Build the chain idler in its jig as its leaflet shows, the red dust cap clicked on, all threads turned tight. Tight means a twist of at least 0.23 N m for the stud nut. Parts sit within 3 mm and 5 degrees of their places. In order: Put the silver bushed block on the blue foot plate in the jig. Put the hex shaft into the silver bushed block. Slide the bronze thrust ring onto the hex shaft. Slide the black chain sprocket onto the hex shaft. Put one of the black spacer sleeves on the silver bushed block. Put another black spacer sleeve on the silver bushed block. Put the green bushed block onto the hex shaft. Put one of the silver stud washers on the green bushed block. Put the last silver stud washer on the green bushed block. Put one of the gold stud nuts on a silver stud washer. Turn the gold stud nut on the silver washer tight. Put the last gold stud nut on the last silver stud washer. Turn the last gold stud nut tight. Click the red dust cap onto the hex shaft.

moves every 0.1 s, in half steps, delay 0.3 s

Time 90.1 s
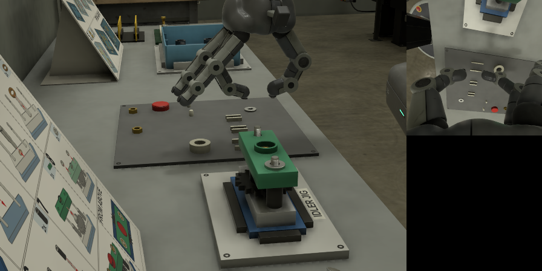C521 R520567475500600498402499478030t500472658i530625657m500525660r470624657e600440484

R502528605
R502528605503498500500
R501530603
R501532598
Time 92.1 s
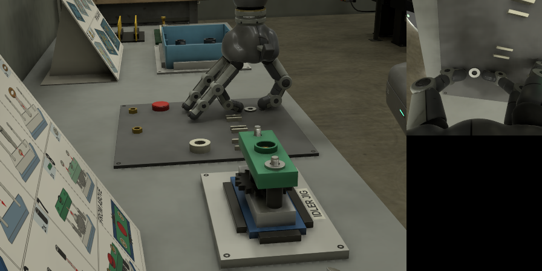C521 R521590526500600500403500477029t500472658i530625657m500525659r470624657e576445494

hold
Rm500496500
Rt500503500m500496500
Rt500503500m500496500
Rm500496500
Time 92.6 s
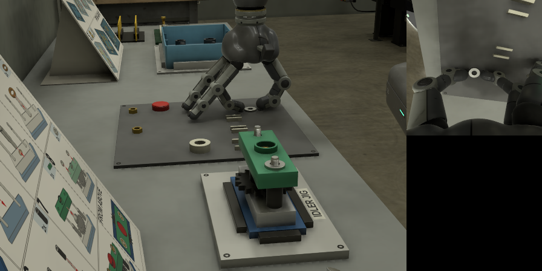C521 R521590526500600500403500477022t500476657i530625657m500522659r470624657e577445494

Rt500503500m500496500
Rt500500499m500499499r500499501
Rt500501499i500496503m500496498r500495504
Ri500492507r500493506
R500496500t500503499i500492506m500495499r500492506
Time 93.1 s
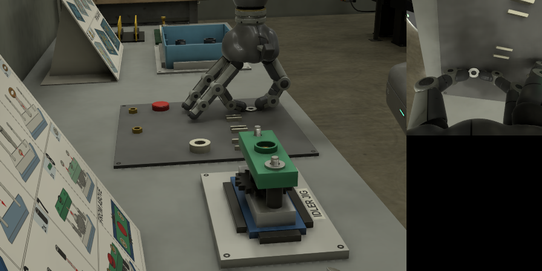C521 R521590526500600500403500477017t500478658i530625657m500519660r470624657e577445494

R500488500i500492506r500492506
R500476497i500492506r500492506
R499464490t500504499i500492505m500495498r500492505
R499454472i500492505r500492505
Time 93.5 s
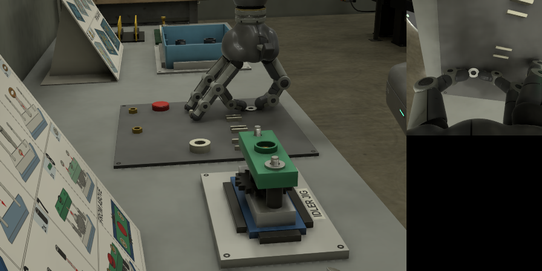C521 R521589526500600500403500477017t500478658i530616664m500518660r470616664e578444494

R498446443500498500500i500493504r500492505
R496446420i500493504r500494504
R495454408i500494503r500494504
R494462403499498499500
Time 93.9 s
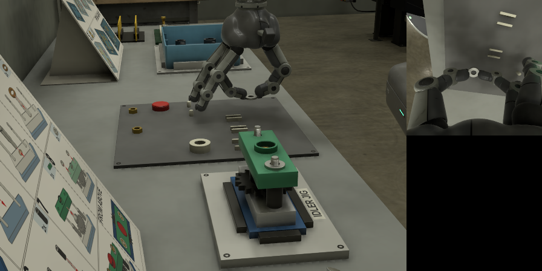C521 R521579519499600500403499477016t500478658i530607670m500518660r470606670e587442490

R494466401
R496468399
R496470399499498499500
R496474399
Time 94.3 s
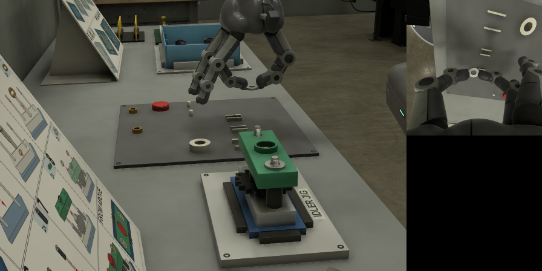C521 R520570498500600500403500475016t500478658i530601673m500518660r470601674e597440486

R495476398
R493478396
R493482396
R493484396497498500500
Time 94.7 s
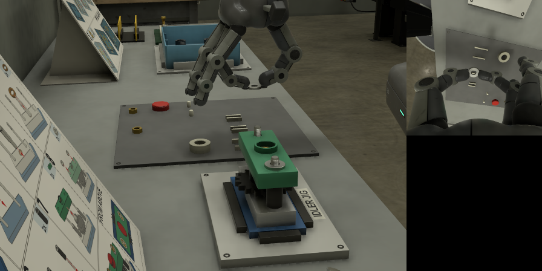C521 R519563475500600501403500475016t500478658i530601673m500518660r470600674e601440483

R496484396
R496486396499498501500
R494490401500498500500
R495498413499498499500
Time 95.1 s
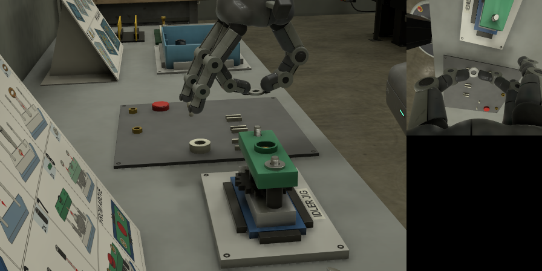C521 R518559452500600500403500474016t500478658i530601673m500518660r470600674e598440481

R497506433497498500500
R497508460
R499504484
hold
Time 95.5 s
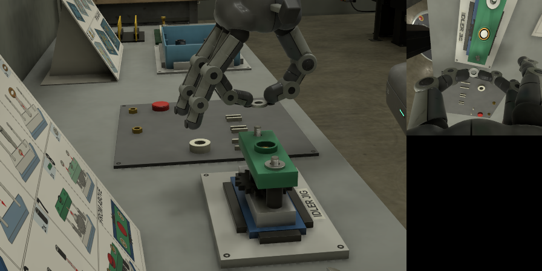C521 R517559433500600501404501473016t500478658i530601673m500518660r470600674e591441477

hold
R500500500
hold
R499508501
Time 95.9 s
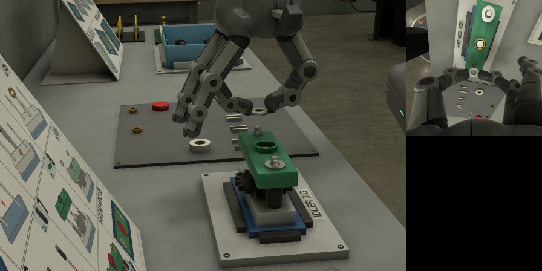C521 R517559431500600500404500473016t500478658i530601673m500518660r470600674e590441477

R497522503
R496528501
R499524499
R500518500
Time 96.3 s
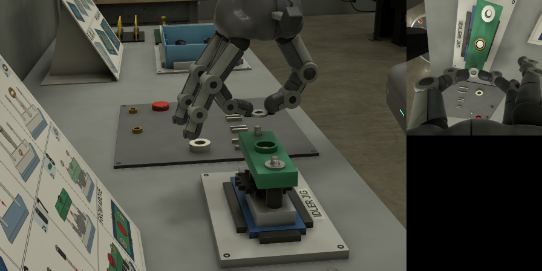C521 R516562431500600500404500473016t500478658i530601673m500518660r470600674e588442476

R501518501
R500516500
hold
hold
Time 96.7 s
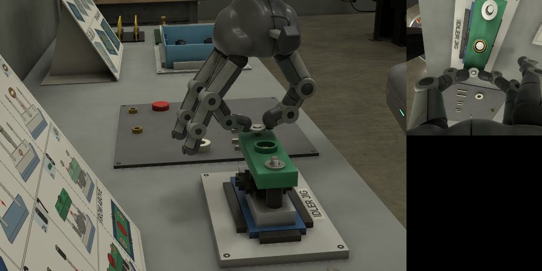C521 R516566431500600500404500473016t500478658i530601673m500518660r470600674e585442475

R500502500t500502498m500496498
Rt500501499m500499499
Rt500499500m500501500
R500496500500498500500t500498500m500502500
R498484504500494500500t500496500m500504500
R491474514500488500500i500507496m500505500r500507496
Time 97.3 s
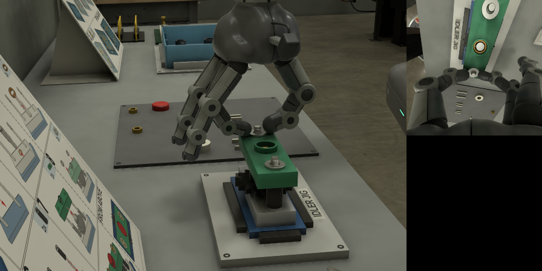C521 R516567431500600500404500473017t500478658i530601673m500518660r470600674e585442475

R474478537500478500500i500514492r500515490
R456490558500468500500i500516490r500516489
R445502573500464500500i500514490r500515489
R439510581500462500500i500511492r500510493
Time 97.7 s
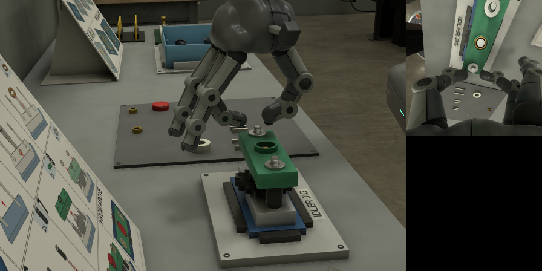C521 R513563435500600500407500463025t500474658i530607670m500523660r470607670e586442477

R437514583500464500500r500507495
R439518581501464501500i500504496r500504497
R439520581501464501500i500502498
R439520581501462501500
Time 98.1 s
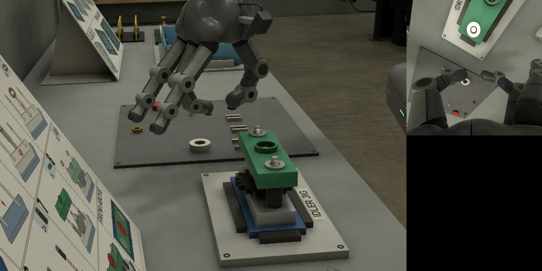C521 R500565452500600499421500438026t500474658i530622659m500523660r470623659e580443480

R440522580501462501500
R442524579500464500500
R440528580500464500500
R440530580501464501500
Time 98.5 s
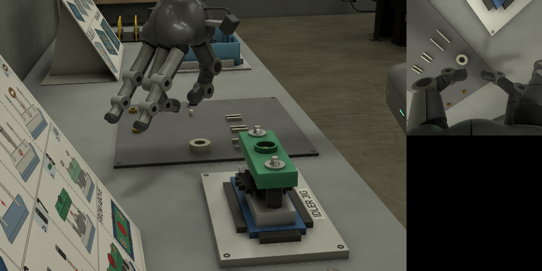C521 R487570470500600499442500418026t500474658i530624657m500523660r470624657e569447484

R443530577501464501500
R446532572501464501500
R454534560501464501500
R468530542500466503500
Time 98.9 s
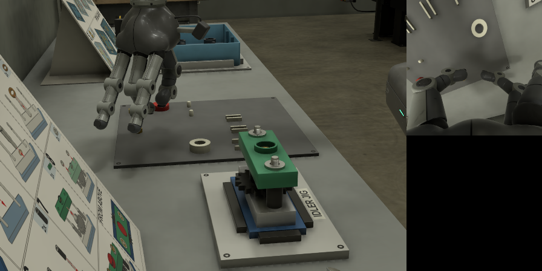C521 R474576487501600499467500406026t500474658i530625657m500523660r470624657e556454492

R485518519500478503500
hold
R500500500
hold
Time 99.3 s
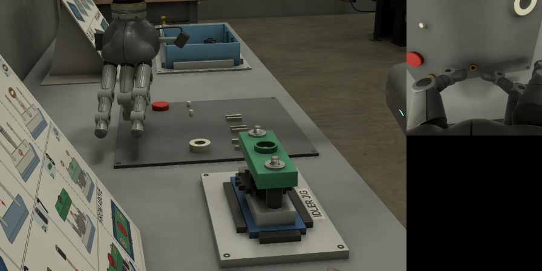C521 R466582497501600499490499400026t500474658i530624657m500523660r470624657e549459498

R501502501t500501500
R501514499t500503499i500497502m500497499r500499501
R500528500500498500500t500501500i500501500m500499500r500500499
R499532501t500502499i500499501m500497499r500499501
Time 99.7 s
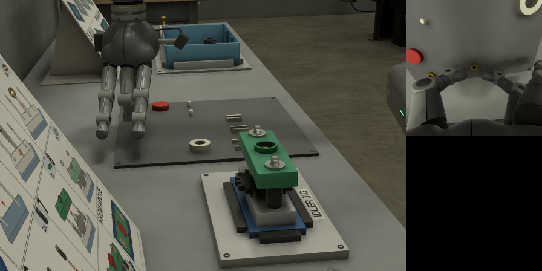C521 R467582497500600500491500400026t500474658i530624657m500523660r470624657e549459497

R500524500t500501500i500502499m500500501r500502498
R501512499
Rr500503497
hold
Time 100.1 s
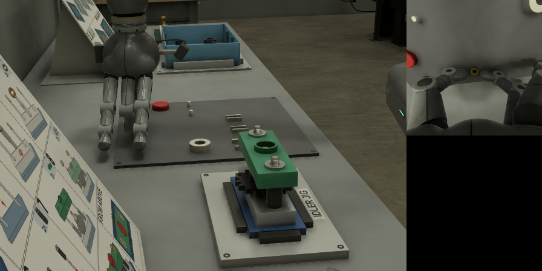C521 R466588497500600500491500400022t500476657i530624657m500521659r470622659e547462498

Rr500503497
Rt500504500m500495500r500502498
Rt500505500
Rm500494499
Rt500504500m500494500r500503497
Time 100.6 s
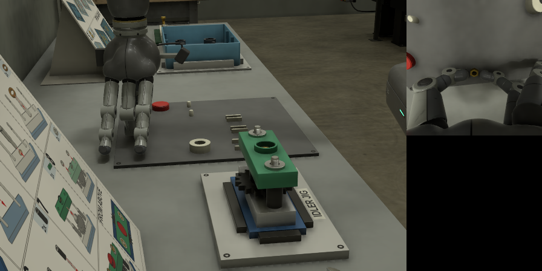C521 R467589497500600500491500400021t500477658i530625657m500521660r470622659e547462498

Rt500503500m500495500
Rt500503500m500495500
Rt500500499m500498498
Rt500501498i500497503m500495497r500501499
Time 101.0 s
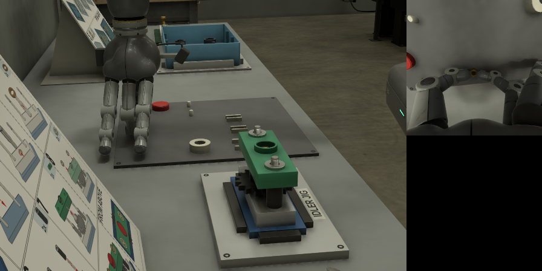C521 R467589497500600500491500400010t500481658i530625657m500515661r470621660e547462498

Ri500494505r500499501
R501494501t500503498i500493506m500495498r500497502
R500482500500498500500t500504499i500493506m500494498r500496503
R500466497500488500500t500505498i500492506m500494497r500495504
R505454490500476500500i500493505m500493497r500492506
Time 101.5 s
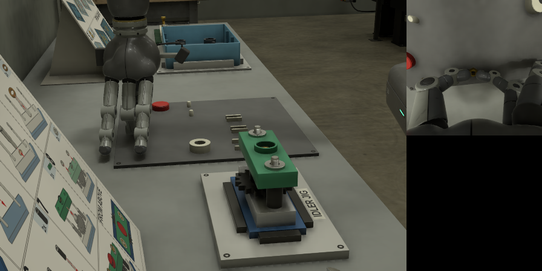C521 R467589497500600500491500400010t500480658i530621661m500513660r470619662e547461498

R516440473500468500500t500506497i500494504m500492496r500492506
R527432452500464500500i500493505r500495503
R538436431500462500500i500492505r500497502
R547446421501464499500
